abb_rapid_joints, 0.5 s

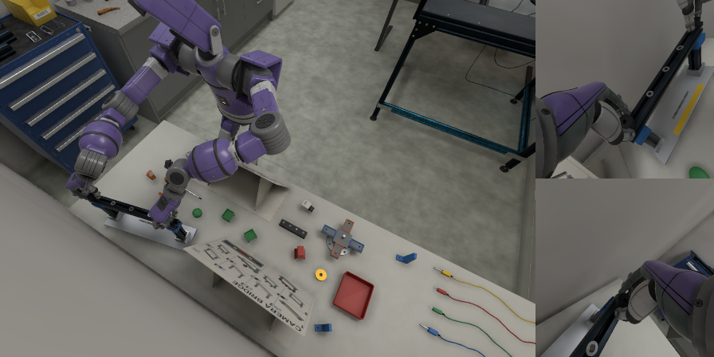R joints 96 10 -59 56 23 -107 93, 657 -149 209, 1 1 -100, 43 -90 0, 25, tips 15 26 124, 24 65 125, 6 67 125, -10 42 59. L joints 133 42 -122 99 71 -43 54, 586 152 208, 0 1 -100, -97 26 0, 24, tips 16 -27 124, 24 -66 125, 6 -65 125, -10 -42 56. Torso joints 460. Base. Camera 725 619 1063, -45 -25 -85, -50 87 1
T_ROB_R: MoveAbsJ [96.4,9.7,-59.1,56.0,22.6,-107.5,92.8], vmax, fine, tool0;
T_ROB_R: g_MoveTo 24.9;
T_ROB_R: Set_thumb [15.5,26.3,124.1];
T_ROB_R: Set_index [23.6,65.5,125.3];
T_ROB_R: Set_middle [5.9,66.9,124.7];
T_ROB_R: Set_ring [-9.9,41.7,58.7];
T_ROB_L: MoveAbsJ [132.7,42.0,-122.5,99.1,70.8,-43.2,53.9], vmax, fine, tool0;
T_ROB_L: g_MoveTo 23.9;
T_ROB_L: Set_thumb [15.7,-26.5,124.3];
T_ROB_L: Set_index [23.7,-65.8,125.4];
T_ROB_L: Set_middle [6.4,-65.1,125.4];
T_ROB_L: Set_ring [-9.9,-41.9,56.4];
Set_torso [460.0];
Set_base [0.0,0.0,0.0];

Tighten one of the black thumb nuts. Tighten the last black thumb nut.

T_ROB_R: MoveAbsJ [99.3,2.9,-57.9,42.3,20.3,-109.7,100.1], vmax, fine, tool0;
T_ROB_R: g_MoveTo 8.6;
T_ROB_R: Set_thumb [17.0,34.3,122.6];
T_ROB_R: Set_index [22.6,60.9,124.3];
T_ROB_R: Set_middle [6.0,63.9,123.8];
T_ROB_R: Set_ring [-9.9,43.1,56.5];
T_ROB_L: MoveAbsJ [131.2,44.0,-121.0,95.5,83.6,-37.4,30.0], vmax, fine, tool0;
T_ROB_L: g_MoveTo 8.7;
T_ROB_L: Set_thumb [14.6,-37.5,121.6];
T_ROB_L: Set_index [23.2,-61.3,124.1];
T_ROB_L: Set_middle [6.4,-60.2,123.2];
T_ROB_L: Set_ring [-9.9,-42.7,57.8];
